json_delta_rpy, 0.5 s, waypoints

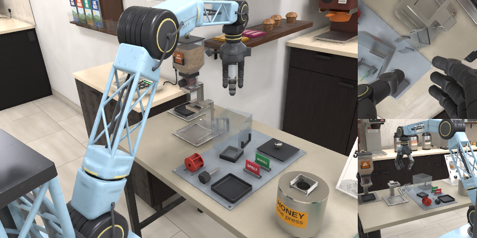R 786 42 228, 1 0 -100, 87 50 1, 46, tips 0 -36 176, 30 34 178, 0 34 178, -30 34 178. Base. Camera -205 -549 697, 66 59 -47, 64 -77 -6

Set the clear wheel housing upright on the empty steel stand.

{"arm": {"position": {"x": -21.8, "y": 9.5, "z": -34.7}, "rotation": {"roll": -0.8, "pitch": 3.8, "yaw": -30.5}, "grip": 0.51, "thumb": {"thumb_x": 0.0, "thumb_y": -17.0, "thumb_z": 0.0}, "index": {"index_x": 0.0, "index_y": 16.7, "index_z": 0.0}, "middle": {"middle_x": 0.0, "middle_y": 16.7, "middle_z": 0.0}, "ring": {"ring_x": 0.0, "ring_y": 16.7, "ring_z": 0.0}}, "base": {"forward": 0.1, "left": 0.0, "turn_left": 0.0}}
